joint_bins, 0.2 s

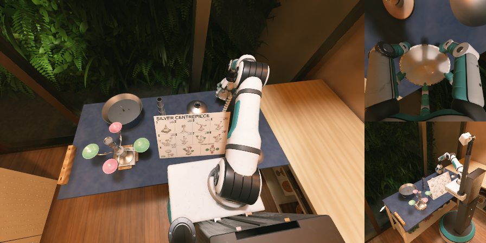R joints 21 64 62 0 53 -17, 699 -248 89, 0 0 -100, 100 -8 0, 98, tips 0 -61 147, 54 -18 147, 33 44 146, -32 44 146, -54 -18 147. Torso joints 745. Base. Camera 12 175 896, 52 -7 -85, -14 -99 0

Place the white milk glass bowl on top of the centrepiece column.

128 127 129 128 128 128 134 128 128 128 128 128 128 128 128 128 128 128 128 128 128 128 128 128 128 128
